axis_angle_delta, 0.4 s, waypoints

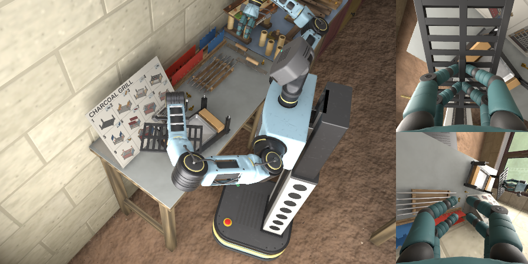R 303 -433 1099, 13 63 -77, 7 77 64, 14, tips 19 -14 131, 19 15 131, -19 15 131, -19 -15 130. L 428 116 982, 0 0 -100, 26 -96 0, 5, tips 19 11 130, 19 -10 131, -19 -5 130, -19 5 130. Base. Camera 142 840 2157, 15 -54 -83, -95 -31 3

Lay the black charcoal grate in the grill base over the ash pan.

right position: 0.0 0.0 0.0; rotation: 0.75 -0.66 -0.09 0.1; gripper: 1.4; thumb: 0.0 0.0 0.0; index: 0.0 0.1 0.0; middle: 0.0 0.1 -0.1; ring: 0.0 0.0 0.0
left position: -3.4 -10.4 -0.2; rotation: -0.01 -0.01 1.00 33.2; gripper: 0.0; thumb: 0.0 -2.9 -1.8; index: 0.0 4.2 -3.4; middle: 0.0 3.7 -3.3; ring: 0.0 -3.7 -3.3
base: 0.0 0.0 0.0
